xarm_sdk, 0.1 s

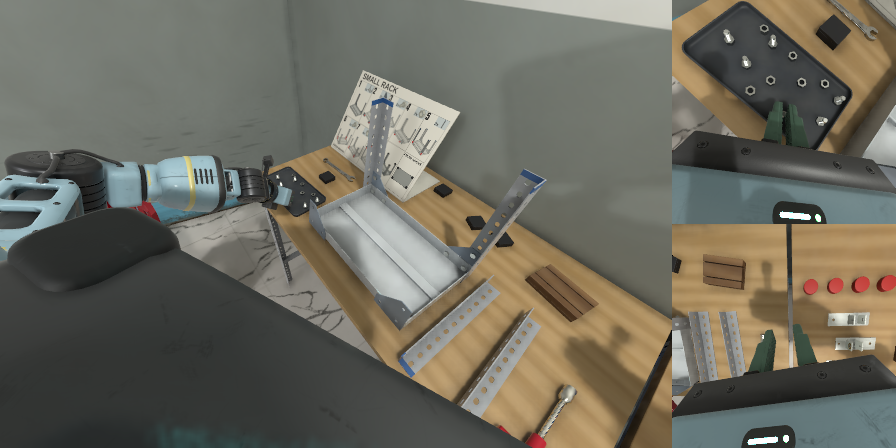R 407 -420 237, 32 -10 -94, -27 -96 1, 26. L 580 457 28, 66 7 -75, 11 -99 1, 6. Base. Head 28 49. Camera 132 37 577, 58 31 -75, 47 -88 0
right.set_servo_cartesian([407.4, -419.8, 236.8, 179.5, -19.6, -15.2])
right.set_gripper_position(199)
left.set_servo_cartesian([580.2, 457.2, 28.3, 179.2, -41.4, 7.0])
left.set_gripper_position(48)
base.move(0.0, 0.0, 0.0)
head.move(28.3, 48.7)

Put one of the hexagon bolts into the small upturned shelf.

right.set_servo_cartesian([407.5, -419.7, 236.6, 179.5, -19.6, -15.2])
left.set_servo_cartesian([579.0, 455.4, 41.4, 178.9, -40.9, 7.7])
left.set_gripper_position(0)
base.move(0.1, 0.2, 0.0)
